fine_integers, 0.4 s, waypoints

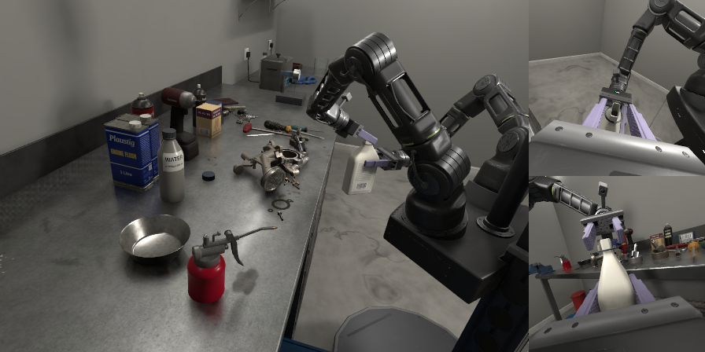R 462 4 905, 20 98 3, 98 -20 0, 53. L 460 3 995, -15 -87 -46, -99 17 1, 45. Camera -344 930 1426, 75 -46 -47, -48 -87 8
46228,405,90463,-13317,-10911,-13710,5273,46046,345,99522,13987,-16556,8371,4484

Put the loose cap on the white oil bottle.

46219,415,90586,-13298,-10900,-13714,4338,47460,6329,103436,15156,-15944,8568,6484
